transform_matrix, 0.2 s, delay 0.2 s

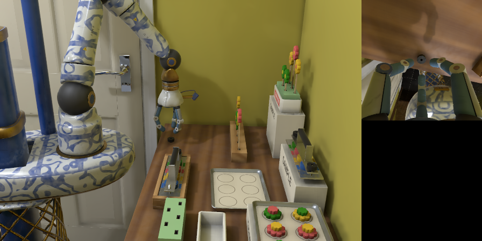R 372 114 58, -1 0 -100, -53 -85 0, 39, tips 0 -27 146, 24 14 147, -24 14 146. Base. Camera 155 -1160 608, 18 91 -38, 98 -20 0
matrix: 0.851 -0.526 -0.007 0.372 -0.526 -0.851 0.003 0.114 -0.007 0.001 -1.000 0.058; gripper: 0.039; thumb: 0.000 -0.027 0.146; index: 0.024 0.014 0.147; middle: -0.024 0.014 0.146
base: 0.000 0.000 0.000

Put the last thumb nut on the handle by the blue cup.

matrix: 0.850 -0.527 -0.006 0.373 -0.527 -0.850 0.004 0.115 -0.007 0.000 -1.000 0.030; thumb: 0.000 -0.028 0.146; index: 0.024 0.014 0.146; middle: -0.023 0.013 0.147
